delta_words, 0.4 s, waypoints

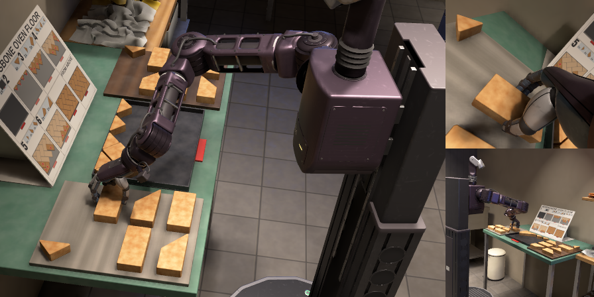R -181 1040 995, -1 100 -10, -99 0 10, 49, tips 12 9 105, 20 71 105, 5 71 105, -8 34 53, -17 33 47. Base. Camera 1876, 5 65 76, 100 -8 0

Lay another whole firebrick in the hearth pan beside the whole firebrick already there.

R up 41 away 11 tipaway 3 ccw 3 close 15t501520497i499488499m500488498r500500497l500501497 B500500500
